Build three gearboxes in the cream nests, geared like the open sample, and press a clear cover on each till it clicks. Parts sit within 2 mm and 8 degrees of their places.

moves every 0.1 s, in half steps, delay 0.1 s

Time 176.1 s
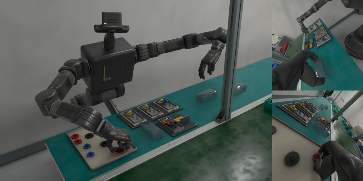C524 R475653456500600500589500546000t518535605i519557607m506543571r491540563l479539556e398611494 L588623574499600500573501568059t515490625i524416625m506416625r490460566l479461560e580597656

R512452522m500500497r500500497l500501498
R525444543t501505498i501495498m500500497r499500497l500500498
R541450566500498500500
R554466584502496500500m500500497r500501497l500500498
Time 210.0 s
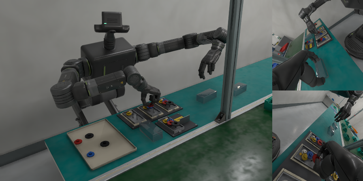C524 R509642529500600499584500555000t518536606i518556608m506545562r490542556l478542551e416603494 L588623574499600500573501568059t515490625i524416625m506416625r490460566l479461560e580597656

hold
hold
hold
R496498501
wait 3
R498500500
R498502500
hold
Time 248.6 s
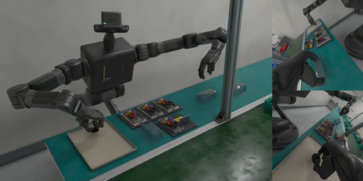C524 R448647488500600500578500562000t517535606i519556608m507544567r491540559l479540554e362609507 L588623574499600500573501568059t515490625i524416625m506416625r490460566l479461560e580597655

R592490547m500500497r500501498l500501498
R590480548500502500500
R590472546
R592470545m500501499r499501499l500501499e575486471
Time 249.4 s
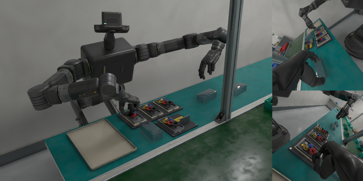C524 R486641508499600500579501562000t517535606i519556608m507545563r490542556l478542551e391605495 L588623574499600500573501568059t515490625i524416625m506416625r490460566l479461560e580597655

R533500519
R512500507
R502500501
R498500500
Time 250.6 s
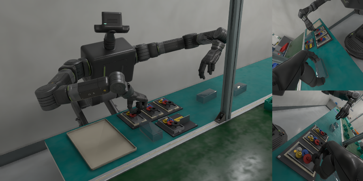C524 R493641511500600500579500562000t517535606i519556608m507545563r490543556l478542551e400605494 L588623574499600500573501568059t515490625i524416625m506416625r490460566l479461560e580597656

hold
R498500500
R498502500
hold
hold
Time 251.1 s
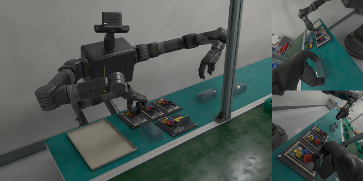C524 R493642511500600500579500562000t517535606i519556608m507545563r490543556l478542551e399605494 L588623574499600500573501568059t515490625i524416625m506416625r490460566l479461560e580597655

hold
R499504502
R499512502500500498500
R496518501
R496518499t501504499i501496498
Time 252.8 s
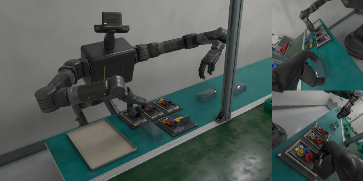C524 R493646511500600500579500562007t518531607i518563608m507543571r490541563l478540556e399607494 L588623574499600500573501568059t515490625i524416625m506416625r490460566l479461560e580597656

R496496501r500500502
R496492499m500501501l500500502 L498498500500498500500
R496484499r500500502 L508500500500486500500
R493474498r500499501l500500501 L523504501500470500500
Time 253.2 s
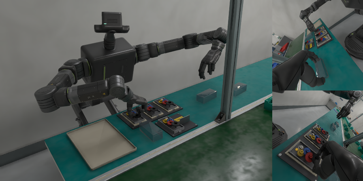C524 R492645511500600500579500562007t518531607i518563608m506543573r490541565l478540559e399607494 L588623574499600500572501569059t515490625i524416625m506416625r490460566l479461560e580597656

R476456487500504500500m500500501r500499501l501499501 L540510503500450498500
R454446474500508500500e463474507 L550514502500436498500
R433446461500510500500e441476512 L556514503500428498500
R421458454500510500500e434486516 L556514501500428498500
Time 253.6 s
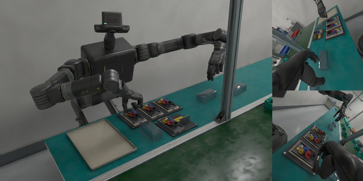C524 R487636507501600500581500559007t518531607i518563608m506543574r490540566l479539560e394604494 L598626574500600500541500591059t515490625i524416625m506416625r490460566l479461560e579599661

R411470448500510500500e427496520 L558516500500428500500
R409476446500512500500e428498524 L558514500500428500500
R409480446500512500500e432498527 L556514503500428498500
R407478447500512502500 L558514502500428498500
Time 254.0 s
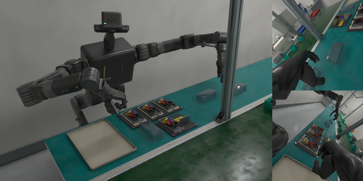C524 R469630496501600500585499552007t518531607i518563608m506543574r490540566l479539560e379602498 L610630575499600500490500600059t515490625i524416625m506416625r490460566l479461560e577600666

R406480445500512502500 L556514501500428498500
R408480444500510500500 L558516500500432498500
R408482444500510500500 L560516500500448498500
R413480449500510500500 L556516501502468500500
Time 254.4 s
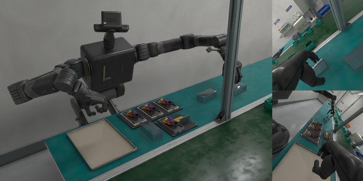C524 R449626484501600500589499545007t518531607i518563608m506543574r490540566l479539560e366602504 L623634575500600500444500583059t515490625i524416625m506416625r490460566l479461560e577600666

R428484458500510502500 L544514502
R447488470500508502500 L529510501500496498500
R472492486 L515504502
L505502503
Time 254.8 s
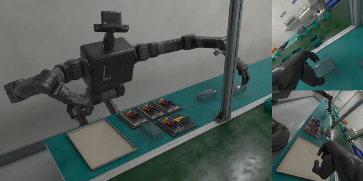C524 R436623476500600500592499539007t518531607i518563608m506543574r490540566l479539560e360602508 L631637575500600500436500577059t515490625i524416625m506416625r490460566l479461560e578600662

L500500502500500500500
R500498500 L498498500
hold
hold
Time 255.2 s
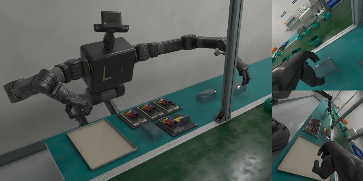C524 R436623475500600500592500539007t518531607i518563608m506543574r490540566l479539560e360602508 L632637575500600500436500577059t515490625i524416625m506416625r490460566l479461560e578600662

hold
hold
R500498502
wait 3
L502508500
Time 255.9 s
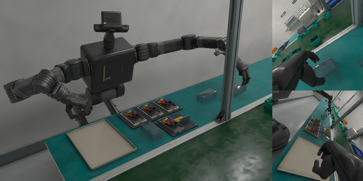C524 R436623475500600500592500539007t518531607i518563608m506543574r490540566l479539560e360602508 L632637575500600500436500577059t515490625i524416625m506416625r490460566l479461560e578600662

L503520497500502500500
L503532497
L501536498
L500530500
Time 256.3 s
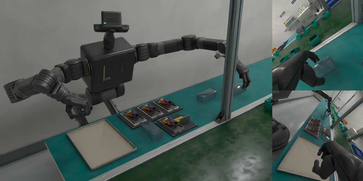C524 R436623475500600500592500539007t518531607i518563608m506543574r490540566l479539560e360602508 L632642574500600500437500577059t515490625i524416625m506416625r490460566l479461560e579601661

R499498502 L498518500
hold
L498500500
hold
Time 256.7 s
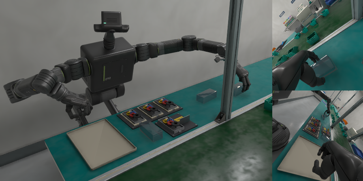C524 R436623476500600500592500539007t518531607i518563608m506543574r490540566l479539560e360602508 L632646574500600500437500577059t515490625i524416625m506416625r490460566l479461560e579602661

Lt500496500i500505500m500505500
hold
Lt500496500i500505500m500505500
Lt500496500i500505500m500505500
Lt500496500i500505500m500505500
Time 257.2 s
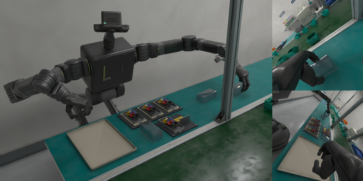C524 R436623476500600500592500539007t518531607i518563608m506543574r490540566l479539560e360602508 L632646574500600500437500577051t515487625i524421625m506421626r490460566l479461560e579602661

Lt500501500i500505500m500501500
Lt500488498i499505499m500505498r500500499l500500499
Lt502473494i499510498m500511496r500500497l500500497
Lt503462490i498515497m500516495l501500497
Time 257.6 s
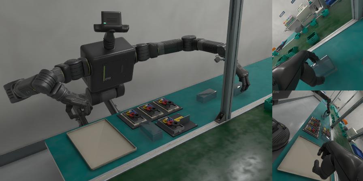C524 R436623476500600500592500539007t518531607i518563608m506543574r490540566l479539560e360602508 L632646574500600500437500577048t515486624i524423625m506423625r490460566l479461559e579602661

Lt503465490i499517497r500500497
L499490502t503464490i498519496m499519495r500500497l501499497
L499478502
L496458501500502500500r500500497
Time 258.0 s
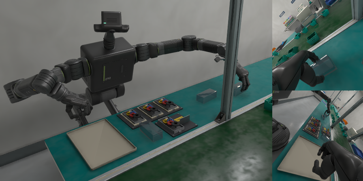C524 R436623476500600500592500539007t518531607i518563608m506543574r490540566l479539560e360602508 L632645574500600500437500577046t515484624i524423625m506423625r491460562l479460556e579602661

L489436499500506500500r499500497l500500498
L471430493500514500500e501484496
L450448488500524500500r500499497l500500498e499482504
Re498494500 L432470482500532500500e495492505
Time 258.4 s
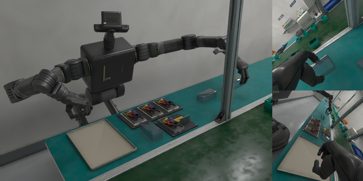C524 R436623476500600500592500539007t518531607i518563608m506543574r490540566l479539560e360602508 L629634573500600500442500582046t515484624i523423625m506424625r490460559l479460553e579600661

L423488482500536500500
L419496481500538500500r499499499l500499499
L419498481500538502500
L419498481500538502500
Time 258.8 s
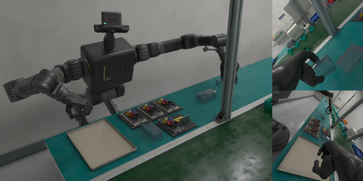C524 R436623476500600500592500539007t518531607i518563608m506543574r490540566l479539560e359601509 L613631569501600500465500594046t515484624i523423625m506424625r490459557l479459552e578599663

L419498479500538500500r500499499l500499499
L419498479500538500500
L417496479499540502500
L419496481499538502500
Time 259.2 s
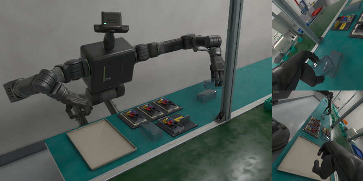C524 R436623476500600500592500539007t518531607i518563608m506543574r490540566l479539560e360602509 L596632564501600500493500600046t515484624i523423625m506424625r490458556l478458551e578600662

L419498481500538500500e505490480
L419498481500538500500e506488474
L419498479500538500500e507490469
L419500479500538502500e508494465
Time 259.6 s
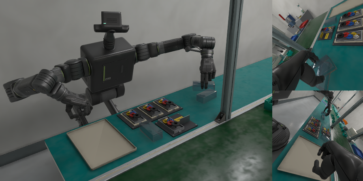C524 R436623476500600500592500539007t518531607i518563608m506543574r490540566l479539560e360601509 L579631559501600500520500598046t515484624i523424625m506424625r490458556l478458551e579598659

L421498480500538502500e507492463
L419496481500538500500
L419496481498538500500
L419498481499538502500
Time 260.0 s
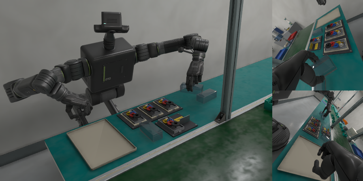C524 R436623475500600500592500539007t518531607i518563608m506543574r490540566l479539560e360602509 L562631554501600500547499588046t515484624i523424625m506424625r490458556l478458551e581597651

L421498480500536502500t502464489r500499500
L419498481500538500500e502488442
L419498481500538500500e500484440
L419500481500536500500
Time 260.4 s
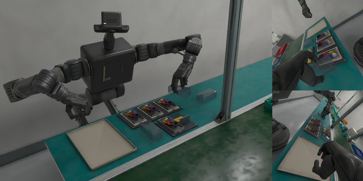C524 R436623475500600500592500539007t518531607i518563608m506543574r490540566l479539560e360601509 L546631550500600500569500572046t515484624i523423625m506423625r490457556l478458551e582595641

L423502482500532500500
L435504485500526500500
L454508491498514500500
L474508496499506502500
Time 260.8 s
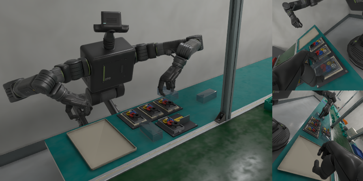C524 R436623475500600500592500539007t518531607i518563608m506543574r490540566l479539560e359601509 L531632545501600501583499556046t515484624i523423625m506423625r490457556l478458551e581594628

hold
L500500500
R500498502
hold
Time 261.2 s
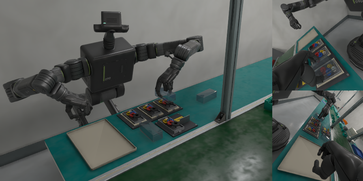C524 R436623475500600500592500539007t518531607i518563608m506543574r490540566l479539560e359601509 L529634545500600500584500555046t515484624i523423625m506423625r490457556l478458551e581594626

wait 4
L501498504
hold
L501498504
hold
hold
L501512504500502498500
L499524504
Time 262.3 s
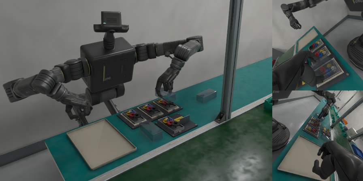C524 R436623475500600500592500539007t518531607i518563608m506543574r490540566l479539560e359601509 L529634545500600500584500555046t515484624i523423625m506423625r490457556l478458551e581594626

L499528504
L500522502
L500516502
L500508502
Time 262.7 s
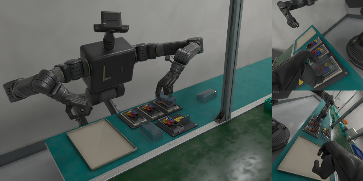C524 R436623475500600500592500539007t518531607i518563608m506543574r490540566l479539560e359601509 L529640545501600500584500554046t515484624i523423625m506423625r490457556l478458551e582597626

hold
L500502502
hold
Lt501464490i499519496
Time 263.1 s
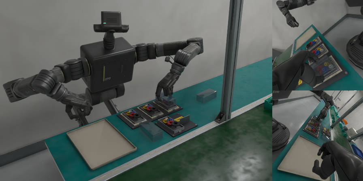C524 R436623475500600500592500539007t518531607i518563608m506543574r490540566l479539560e359601509 L529641545501600500584500554046t515484624i523423625m506423625r490457556l478458551e582597626

hold
hold
L499498502
L499502502499500502500
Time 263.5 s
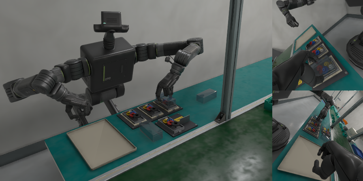C524 R436623475500600500592500539007t518531607i518563608m506543574r490540566l479539560e359601509 L529641545501600500584500554046t513484624i524424625m506423625r490457556l478458551e582597626

L499508502e500500502
L500514502
L500522502t504464490i499518496
L501532504
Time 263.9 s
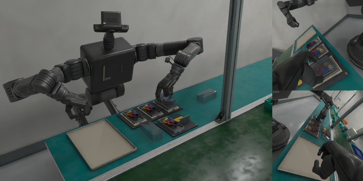C524 R436623476500600500592500539007t518531607i518563608m506543574r490540566l479539560e359601509 L529641545499600499584501554046t513484624i524424625m506424625r490457556l478458551e582597627

L501542504
L501552504
L503552503
hold
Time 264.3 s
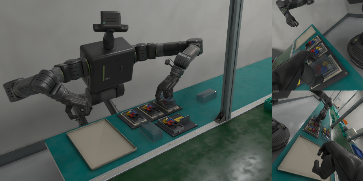C524 R436624475500600500592500539007t518531607i518563608m506543574r490540566l479539560e360601508 L528645545500600498584501554045t513485624i525425625m506424624r490457556l478458551e582599627

L503516505
L503500505
L501490506
L501482506
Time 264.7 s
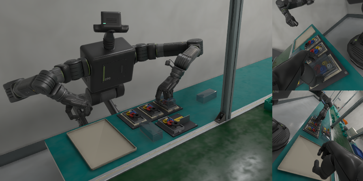C524 R436624475500600500592500539007t518531607i518563608m506543574r490540566l479539560e360602508 L529645545499600499584501554046t514486624i525425625m506425624r490457556l478458551e582600627

L501480504
hold
L499494502
hold
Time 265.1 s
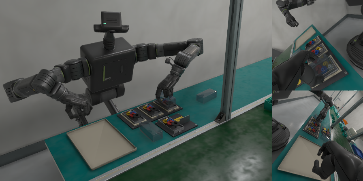C524 R436623475500600500592500539007t518531607i518563608m506543574r490540566l479539560e359601509 L529643545499600499584501554046t513485624i525425625m506424625r490457556l478458551e582599627

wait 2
L500496502
L500494502
L500492502
L500494502t505463490m500518494
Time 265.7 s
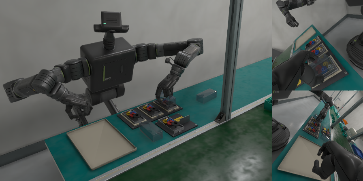C524 R436623475500600500592500539007t518531607i518563608m506543574r490540566l479539560e359601509 L529642545500600499584501554046t513485624i525425625m506424625r490457556l478458551e582598627

hold
hold
L500500502
L500504502
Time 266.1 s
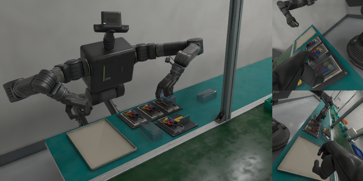C524 R436623475500600500592500539007t518531607i518563608m506543574r490540566l479539560e359601509 L529642545499600499584501554046t514486624i525425625m507425625r490457556l478458551e582598627

L499508502e499496496
L499508502500500498500
L500506502
L500504502t503471494i498513498m499514496
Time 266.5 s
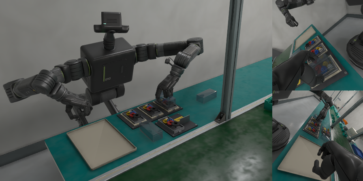C524 R436623475500600500592500539007t518531607i518563608m506543574r490540566l479539560e360602509 L529643545500600499584500554046t514486624i525425625m507425625r490457556l478458551e582598627

Lt501490499i499504500m500505499
L500500502t500501500i500499500m500499500
Lt500501500i500499500
Lt500501500i500498500m500498500
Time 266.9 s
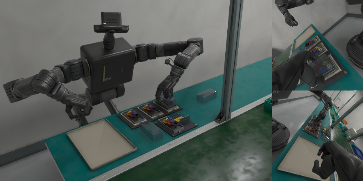C524 R436623475500600500592500539007t518531607i518563608m506543574r490540566l479539560e359602509 L529644545500600499584500554049t514488624i525424625m507423625r490457556l478458551e582598627

Lt500501500i500498500m500498500
Lt500505500i500494500m500494500r500501501l500501501
Li500493500m500493500r500501502
Lt501503500i499495500r500502506l501502505
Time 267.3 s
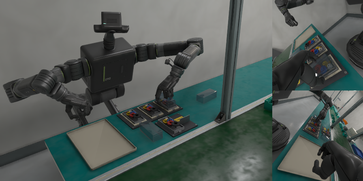C524 R436623475500600500592500539007t518531607i518563608m506543574r490540566l479539560e359602509 L529644545500600499584500554056t514490624i525419625m507419625r490457556l478459551e582598627

Lt501500500m500498500r500501504l501501504
L500496502r500501507l500500505
L500480502t500499500l500501504
L500462502t500499500r500501504l501501504
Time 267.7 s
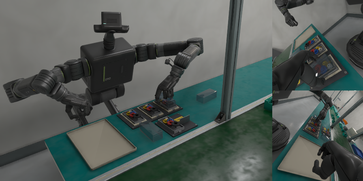C524 R436623475500600500592500539007t518531607i518563608m506543574r490540566l479539560e359602509 L529644545500600499584500554061t515492624i524416625m507416625r490459563l478460556e582598627

L509448504502490500500
L522448507502478500500r500500501
L544464512500458500500
L560486518500442500500e502490567
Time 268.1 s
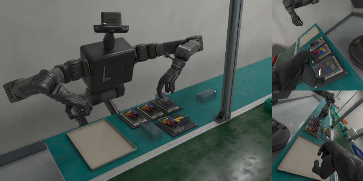C524 R436623475500600500592500539007t518531607i518563608m506543574r490540566l479539560e359602509 L532634546501600500578499563060t515491624i524416625m507416625r490460566l479461559e582595629

L573498521500432500500
L575498521500430500500
L573502519500430500500
L572500517500430500500
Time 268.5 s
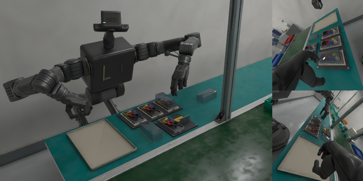C524 R436623476500600500592500539007t518531607i518563608m506543574r490540566l479539560e359601509 L547634550500600501539499592060t515491624i524416625m507416625r490460566l479461560e581594643

L572500517500430500500
L571498520500430500500
L571498520500430498500
L571500520500430498500e498494517
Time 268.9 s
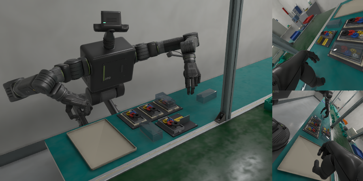C524 R436623475500600500592500539007t518531607i518563608m506543574r490540566l479539560e359601509 L562634554500600501489499599060t515491624i524416625m507416625r490460566l479461560e580595652

L570500518500432500500
L572500517500436500500
L568504516500452498500
L562510518500470498500
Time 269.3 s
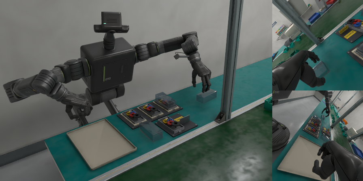C524 R436623475500600500592500539007t518531607i518563608m506543574r490540566l479539560e360602509 L577634557500600500445500583060t515491624i524416625m507416625r490460566l479461560e580595655

L545512514500488500500
L529510509500496500500
L513504503
L504502501
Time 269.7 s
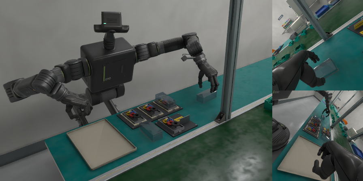C524 R436623475500600500592500539007t518531607i518563608m506543574r490540566l479539560e360602509 L586637560500600500437500578060t515491624i524416625m507416625r490460566l479461560e579597658

hold
hold
L499498502
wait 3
L500508500
L500520500500502500500
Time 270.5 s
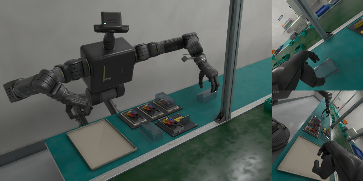C524 R436623475500600500592500539007t518531607i518563608m506543574r490540566l479539560e360602509 L586637560500600500437500578060t515491624i524416625m507416625r490460566l479461560e579597658

L500530502
L500532502
L499528502
L498516500t500497500i500503500m500503500
